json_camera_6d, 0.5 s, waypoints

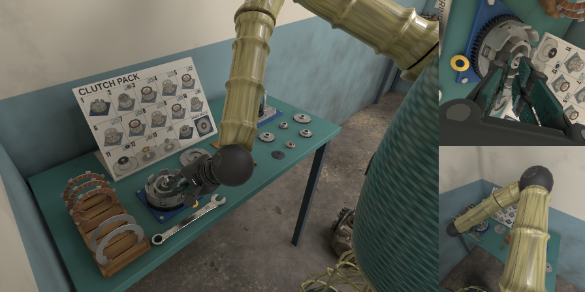R -108 99 717, -58 26 77, -54 -83 -13, 13. Base. Camera 597, -1 -80 -60
{"arm": {"position": [-0.108, 0.099, 0.717], "rotation": [-0.606, 0.490, -0.626, -0.541, -0.831, -0.127], "gripper": 0.013}, "base": [0.000, 0.000, 0.000]}

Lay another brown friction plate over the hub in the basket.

{"arm": {"position": [-0.115, 0.102, 0.724], "rotation": [-0.607, 0.482, -0.632, -0.600, -0.799, -0.033], "gripper": 0.013}, "base": [0.000, 0.000, 0.000]}
